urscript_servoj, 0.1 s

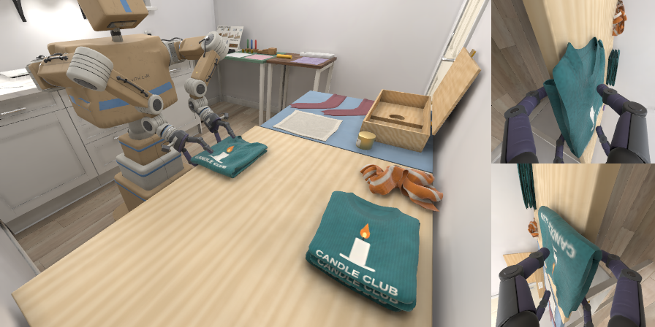R joints 107 0 -134 107 -45 -60 0, 534 -74 7, 86 18 -47, -46 -10 -88, 75, tips 0 -46 146, 0 45 147. L joints 107 0 -133 107 -46 -61 0, 532 72 7, 86 -18 -48, 46 -10 88, 75, tips 0 46 146, 0 -46 147. Torso joints 370. Base. Camera 1059 -558 468, -48 67 -57, 82 57 -1
servoj([1.8736, -0.0002, -2.3337, 1.8616, -0.7820, -1.0508, 0.0001]) # right
rq_move(103) # right
set_thumb([0.000, -0.046, 0.146]) # right
set_index([0.000, 0.045, 0.147]) # right
servoj([1.8632, 0.0029, -2.3183, 1.8605, -0.7989, -1.0562, -0.0020]) # left
rq_move(102) # left
set_thumb([0.000, 0.046, 0.146]) # left
set_index([0.000, -0.046, 0.147]) # left
set_torso([0.370])
set_base([0.000, 0.000, 0.0000])

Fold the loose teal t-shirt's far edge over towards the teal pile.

servoj([1.8704, 0.0006, -2.3336, 1.8678, -0.7845, -1.0651, 0.0068]) # right
rq_move(106) # right
set_thumb([0.000, -0.045, 0.146]) # right
set_index([0.000, 0.044, 0.147]) # right
servoj([1.8631, 0.0047, -2.3156, 1.8668, -0.8068, -1.0598, 0.0036]) # left
rq_move(103) # left
set_index([0.000, -0.045, 0.147]) # left
